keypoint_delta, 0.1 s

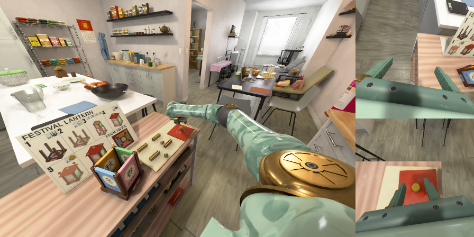R 27 468 684, 22 77 59, 94 -1 -35, 47. L -540 280 -74, -47 74 48, 71 -1 71, 110. Base. Head -45 33. Camera 573, 0 54 84, 100 0 0

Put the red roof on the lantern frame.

R499527502502499498494500501 L500500500 B500500500
